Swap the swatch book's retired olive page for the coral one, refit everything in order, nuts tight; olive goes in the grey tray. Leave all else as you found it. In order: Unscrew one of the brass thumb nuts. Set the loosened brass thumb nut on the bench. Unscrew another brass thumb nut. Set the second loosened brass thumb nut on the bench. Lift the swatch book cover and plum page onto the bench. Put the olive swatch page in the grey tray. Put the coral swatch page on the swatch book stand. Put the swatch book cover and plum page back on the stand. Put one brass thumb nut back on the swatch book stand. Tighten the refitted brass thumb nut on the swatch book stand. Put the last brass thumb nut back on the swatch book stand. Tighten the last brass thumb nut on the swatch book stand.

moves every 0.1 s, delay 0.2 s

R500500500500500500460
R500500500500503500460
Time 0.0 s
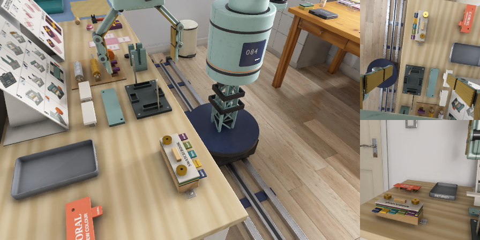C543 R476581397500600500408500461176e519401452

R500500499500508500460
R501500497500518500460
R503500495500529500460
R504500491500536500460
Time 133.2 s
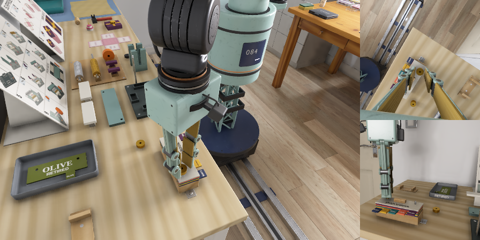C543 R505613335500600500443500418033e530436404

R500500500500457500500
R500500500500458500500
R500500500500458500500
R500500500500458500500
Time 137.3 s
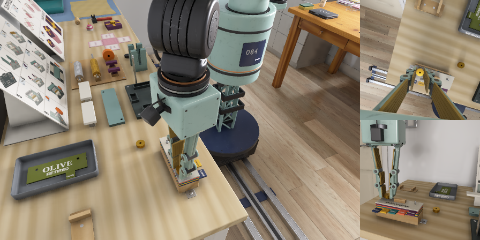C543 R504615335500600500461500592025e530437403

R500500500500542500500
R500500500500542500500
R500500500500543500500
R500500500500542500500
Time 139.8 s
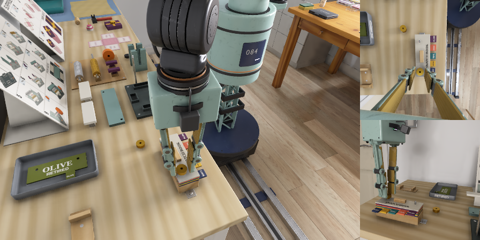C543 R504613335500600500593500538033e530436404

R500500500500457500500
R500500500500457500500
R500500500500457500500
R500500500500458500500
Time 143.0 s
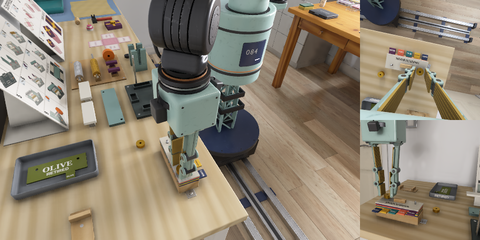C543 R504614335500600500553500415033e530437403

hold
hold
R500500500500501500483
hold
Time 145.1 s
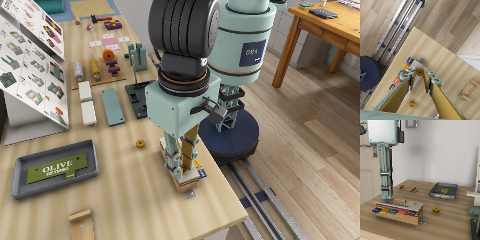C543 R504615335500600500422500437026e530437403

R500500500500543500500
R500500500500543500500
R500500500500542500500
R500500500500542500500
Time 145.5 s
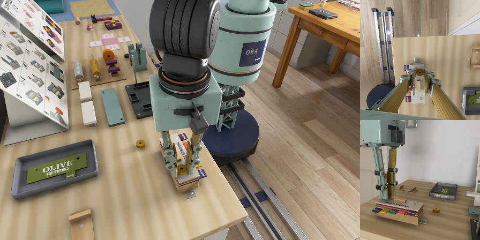C543 R504615335500600500400500494025e530437403

R500500500500543500500
R500500500500543500500
R500500500500543500500
R500500500499542500500
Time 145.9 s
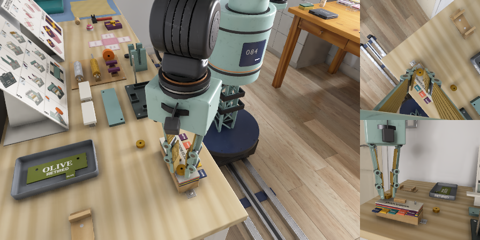C543 R504615335500600500415499553025e530437403

R500500500499543500500
R500500500500542500500
R500500500500542499500
R500500500500543499500
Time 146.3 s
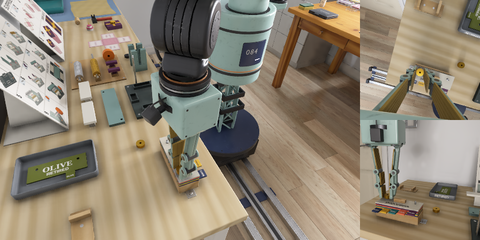C543 R504615335499600500461500592025e530437403

R500500500500543500500
R500500500500542500500
R500500500500542500500
R500500500500543500500
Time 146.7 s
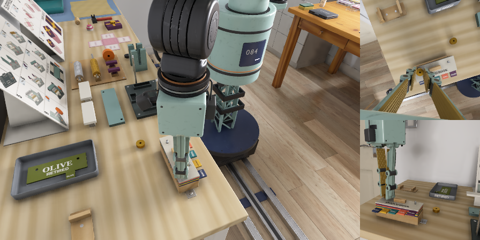C543 R504615335500600500522500598025e530437403

R500500500500543500500
R500500500500543500500
R500500500500542500500
R500500500500542500500
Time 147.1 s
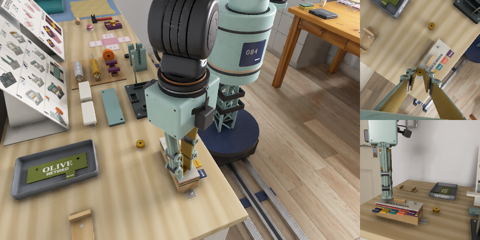C543 R504615335500600500574500567025e530438403

R500500500500543500500
R500500500500543500500
R500500500500542500510
R500500500500530500508
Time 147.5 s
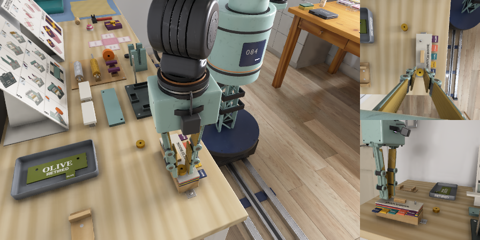C543 R504615335500600500599500511025e530438403

R500500500500514500500
hold
hold
hold
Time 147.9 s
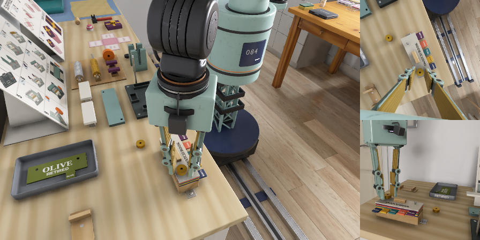C543 R504615335500600500599500484033e530438403

R500496500500491500500
R500493500500482500500
R500494500500470500500
R500498500500462500500
R500500500500458500500
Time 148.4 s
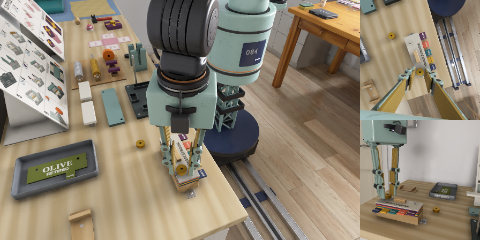C543 R504613335500600500600500501033e530436404

R500500500500457500500
R500500499500457500500
R500500499500457500500
R500500500500457500500
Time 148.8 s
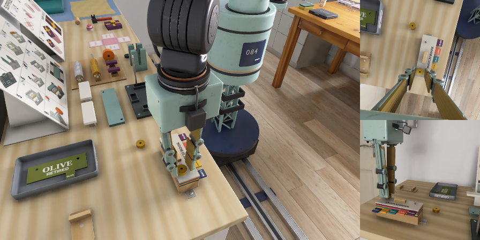C543 R504613335500600500582500558033e530436404

R500500500500458500500
R500500500500457500500
R500500500500457500500
R500500500500458500500
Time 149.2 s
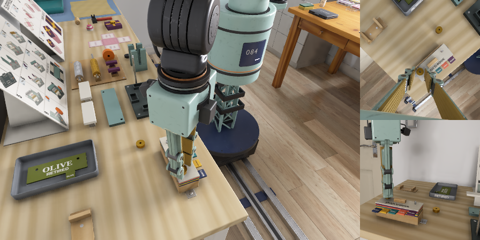C543 R504613335500600500533500594033e530436404

R500500500500458500500
R500500500500458500500
R500500500500457500500
R500500500500457500500
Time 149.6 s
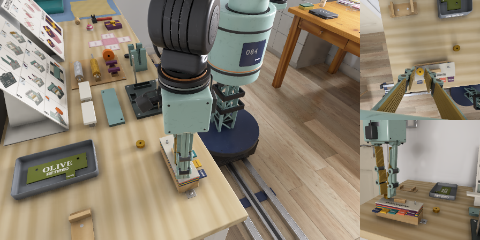C543 R504613335500600500472500596033e530436404

R500500500500457500500
R500500500500457500500
R500500500500458500500
R500500500500458500500
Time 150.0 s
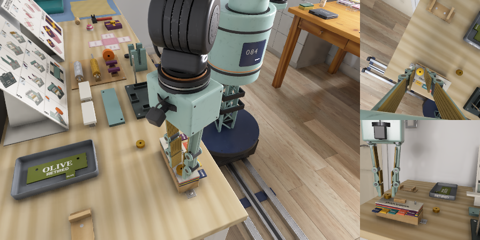C543 R504613335500600500421500562033e530436404

R500500500500457500500
R500500500500457500500
R500500500500457500500
R500500500500458500500
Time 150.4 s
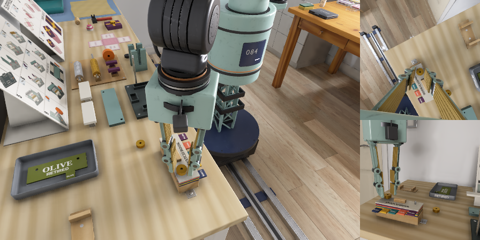C543 R504613335500600500400500505033e530436404

R500500500500458500500
R500500500500457500500
R500500500500457500500
R500500500500457500500
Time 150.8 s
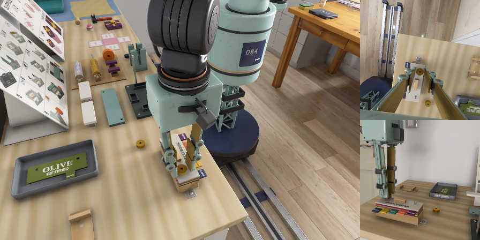C543 R504613335500600500416500446033e530436404

R500500500500457500500
R500500500500458500500
R500500500500458500500
R500500500500458500500
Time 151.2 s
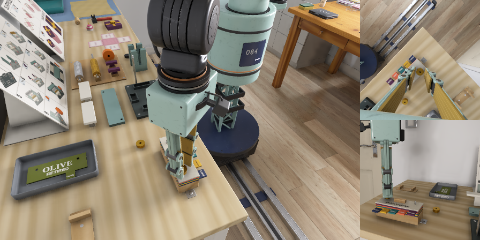C543 R504613335500600500463500407033e530436404

R500500500500457500500
R500500500500457500500
R500501500500461500500
R500505500500470500500
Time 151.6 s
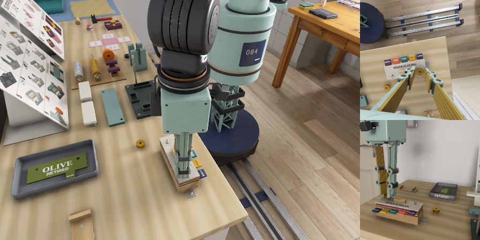C543 R504613335500600500524500403033e530436404

R500507500500481500500
R500505500500491500500
hold
hold
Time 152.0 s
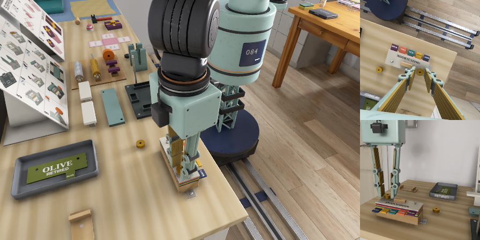C543 R504615335500600500559500419033e530438403

R500500500500501500483
hold
hold
hold
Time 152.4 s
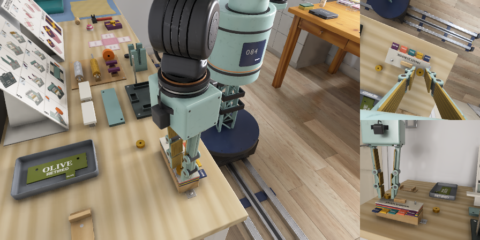C543 R504615335500600500559500419029e530438403

hold
hold
R500500500500508500500
R500500500500524500500
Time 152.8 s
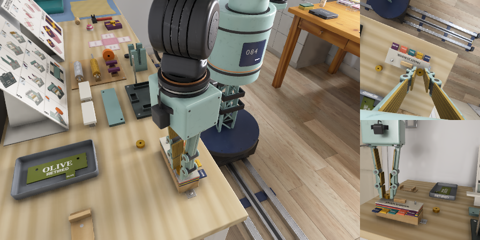C543 R504615335500600500559500419025e530438403

R500500500500537500500
R500500500500542500500
R500500500500542500500
R500500500500542500500
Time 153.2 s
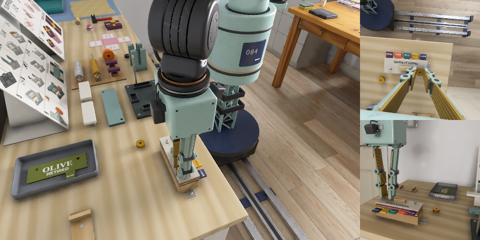C543 R504615335500600500518500402025e530438403

R500500500500542500500
R500500500500543500500
R500500500500543500500
R500500500500542500500
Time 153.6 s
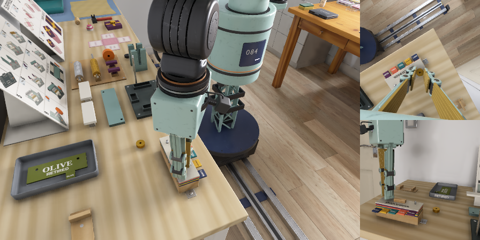C543 R504615335500600500457500409025e530438403

R500500500500542500500
R500500500500542500500
R500500500500543500500
R500500500500543500500
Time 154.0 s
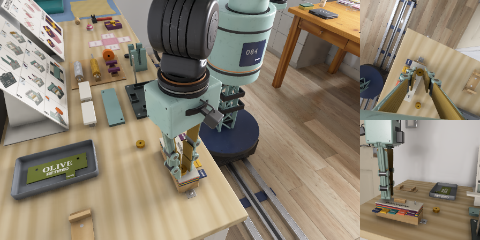C543 R504615335500600500413500450025e530438403

R500500500500542500500
R500500500500542500500
R500500500500543500500
R500500500500543500500
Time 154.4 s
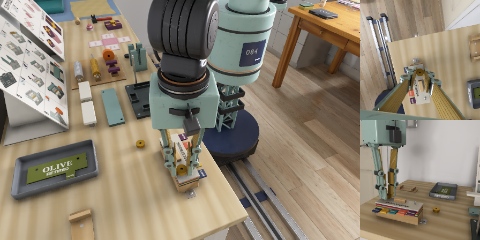C543 R504615335500600500400500510025e530437403

R500500500500542500500
R500500500500542500500
R500500500500543500500
R500500500500543500500
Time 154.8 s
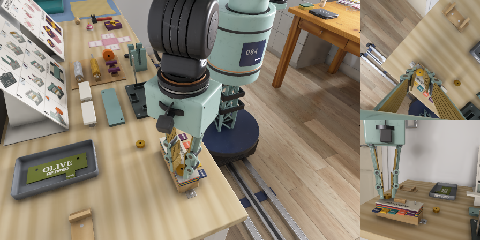C543 R504615335500600500424500565025e530437403

R500500500500542500500
R500500500500542500500
R500500500500543500500
R500500500500543500500
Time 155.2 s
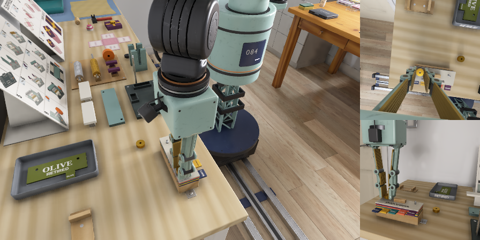C543 R504615335500600500476500597025e530437403

R500500500500542500500
R500500500500542500500
R500500500500542500500
R500500500500543500500
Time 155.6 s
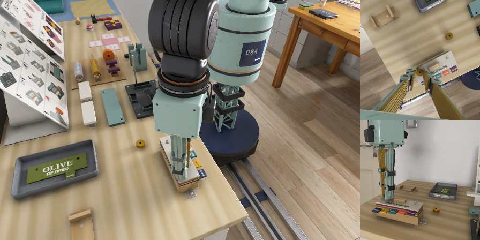C543 R504615335500600500536500593025e530437403

R500500500500543500500
R500500500500543500500
R500500500500542500500
R500500500500542500500
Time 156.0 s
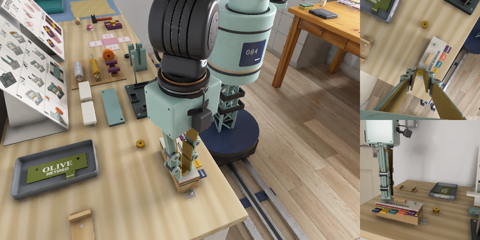C543 R504615335500600500584500555025e530438403

R500500500500542500500
R500500500500542500510
R500500500500531500508
R500500500500514500500
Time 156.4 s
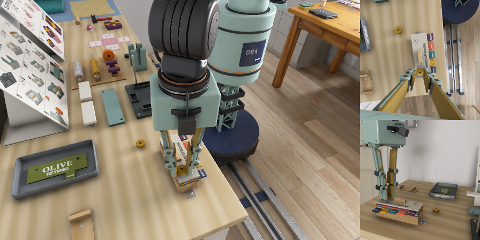C543 R504615335500600500600500497026e530438403

hold
hold
hold
R500496500500492500500
R500493500500482500500
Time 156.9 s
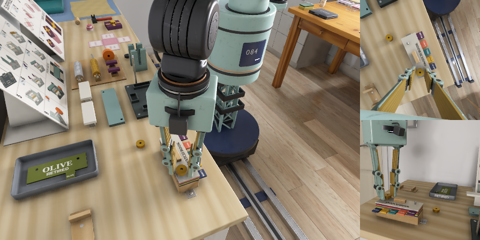C543 R504615335500600500599500485033e530438403

R500493500500471500500
R500497499500463500500
R500500499500459500500
R500500500500458500500
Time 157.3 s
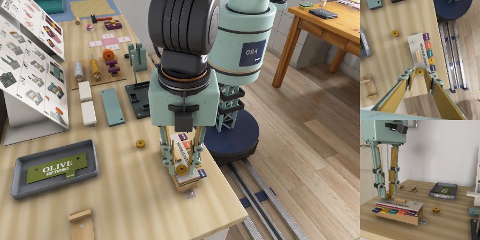C543 R504613335500600500599500515033e530436404

R500500500500458500500
R500500500500457500500
R500500500500458500500
R500500500500458500500
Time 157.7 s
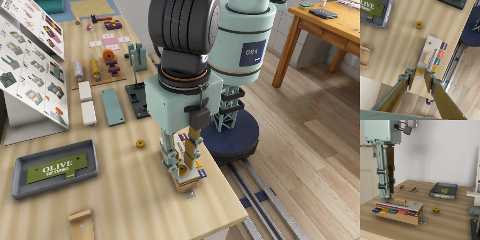C543 R504613335500600500573500569033e530436404

R500500500500458500500
R500500500500457500500
R500500500500458500500
R500500500500458500500
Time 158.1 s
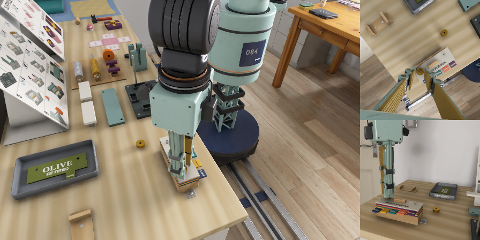C543 R504613335500600500520500598033e530436404

R500500500501459500500
R500500500501458500500
R500500500500458500500
R500500500500459500500
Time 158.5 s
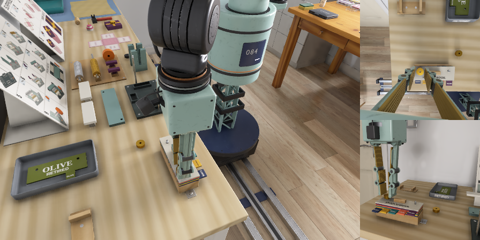C543 R504613335500600500460500592033e530436404

R500500500500459500500
R500500500500459500500
R500500500500459500500
R500500500500459500500
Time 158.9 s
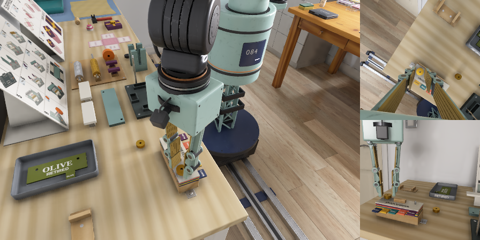C543 R505613335500600500415500553033e530436404

R500500500500458500500
R500500500500458500500
R500500500500459500500
R500500500500459500500
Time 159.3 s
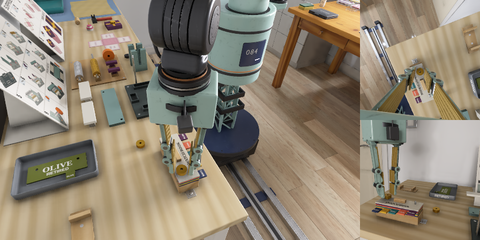C543 R504613335500600500400500496033e530436404

R500500500500458500500
R500500500500458500500
R500500500500459500500
R500500500500459500500
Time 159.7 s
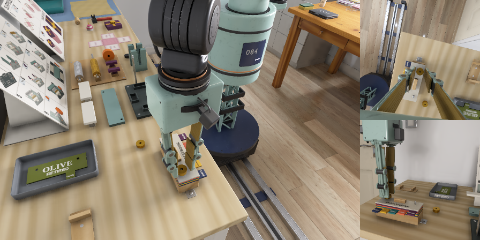C543 R504613335500600500420500440033e530436404

R500500500500459500500
R500503500500466500500
R500507500500474500500
R500507500500485500500
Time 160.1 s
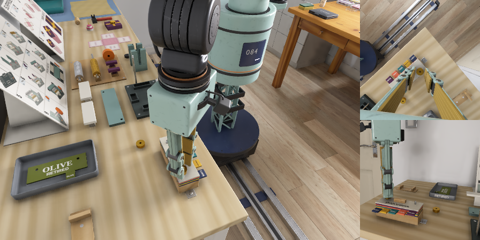C543 R504614335500600500467500406033e530436404

hold
hold
R500500500500501500483
R500500500
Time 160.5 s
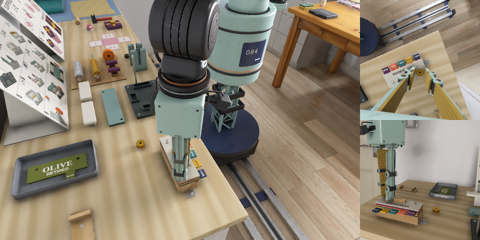C543 R504615335500600500485500401033e530438403

R500500500500500500500
hold
hold
hold
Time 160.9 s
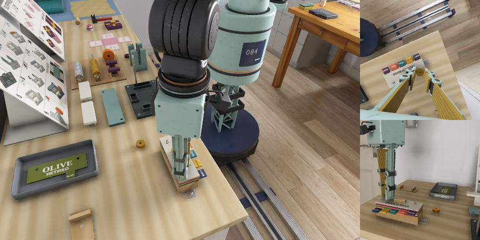C543 R504616335500600500485500401026e530438403

R500500500500501500500
R500500500500514500500
R500500500500530500500
R500500500500540500500
R500500500500542500500
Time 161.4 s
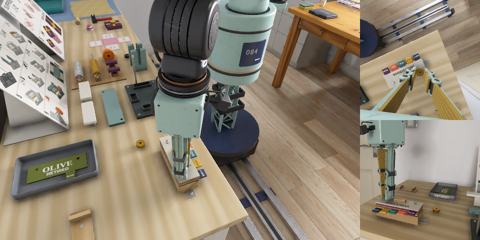C543 R504616335500600500472500404026e530438403

R500500500500541500500
R500500500500541500500
R500500500500542500500
R500500500500543500500
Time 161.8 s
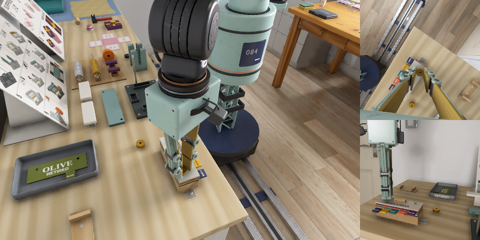C543 R504616335500600500423500436026e530438403

R500500500500542500500
R500500500500542500500
R500500500500542500500
R500500500500542500500
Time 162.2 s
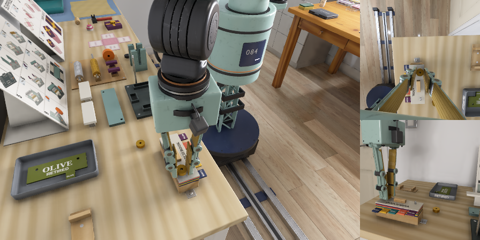C543 R504616335500600500400500492026e530438403

R500500500500541500500
R500500500500541500500
R500500500500542500500
R500500500500542500500
